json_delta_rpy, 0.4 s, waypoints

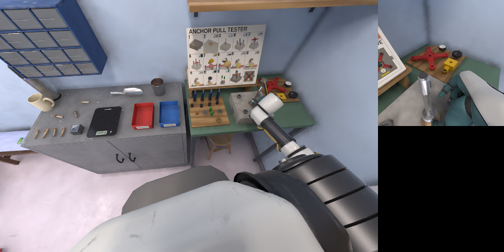R 434 -568 918, 56 3 -83, 6 -100 0, 29, tips 8 13 124, 15 71 125, 6 43 74, -10 40 66, -21 39 60. Base. Camera 55 -26 1505, 49 -16 -86, -30 -95 0

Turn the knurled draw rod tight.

{"arm": {"position": {"x": 24.2, "y": 41.5, "z": -3.9}, "rotation": {"roll": -0.2, "pitch": 0.0, "yaw": -0.3}, "grip": 0.19, "thumb": {"thumb_x": 11.2, "thumb_y": 12.5, "thumb_z": 0.2}, "index": {"index_x": 0.0, "index_y": 1.5, "index_z": -0.4}, "middle": {"middle_x": -0.1, "middle_y": 0.2, "middle_z": -0.5}, "ring": {"ring_x": -0.1, "ring_y": -0.5, "ring_z": -0.3}, "little": {"little_x": 0.5, "little_y": 0.0, "little_z": 0.5}}, "base": {"forward": 0.2, "left": -0.2, "turn_left": 0.0}}
